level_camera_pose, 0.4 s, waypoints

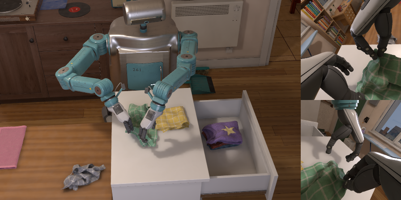R -118 1311 1348, 27 96 3, 44 -9 -90, 0, tips 16 38 125, 22 52 126, 4 53 126. L -32 1308 1314, 3 99 17, 55 -16 82, 60, tips 15 -9 124, 21 -84 125, 4 -84 125. Base. Camera 1600, -1 65 76, 100 2 0
R470828587527596503544491410000t500500500i500500500m500500500 L492827579503599517555484582060t500500500i500500500m500500500 B500500500

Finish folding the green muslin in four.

Rt500509497i499493498m500497499 L491827579504598519558482579060
